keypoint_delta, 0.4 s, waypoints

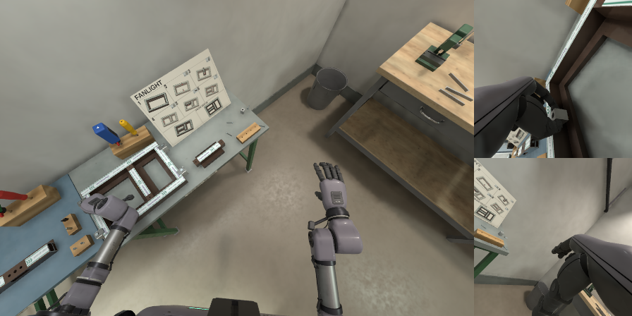R 310 648 163, 10 79 61, -8 -60 80, 96, tips 15 -12 123, 26 105 124, 5 106 125, -16 106 122, -40 102 103. L -598 796 66, -40 85 -34, 79 13 -60, 7, tips 15 -31 124, 22 -61 125, 5 -44 63, -12 -43 55, -28 -40 51. Base. Camera 845, 0 93 36, 100 0 0

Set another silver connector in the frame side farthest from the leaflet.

R500500500500500499500500499 L500508500496498503506500495t503487496i499513496m500500500r500501501l500500500 B500500500
